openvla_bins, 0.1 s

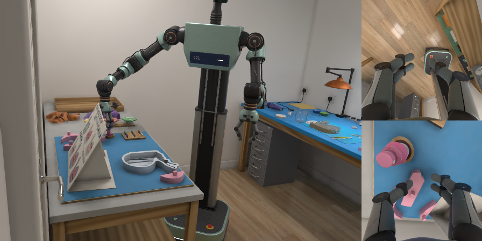R -434 37 1836, -3 99 16, 73 13 -68, 36, tips 0 -27 145, 12 26 147, -12 26 147. L 314 86 1548, -8 95 29, -95 -15 26, 30, tips 0 24 146, 12 -23 147, -12 -23 147. Base. Camera 691, 8 -96 -29

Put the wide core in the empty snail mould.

118 126 123 128 128 128 72 128 128 128 128 128 128 128 128 128 128 128 128 128 128 128 60 128 128 128 128 128 128 128 128 128 128 128 128
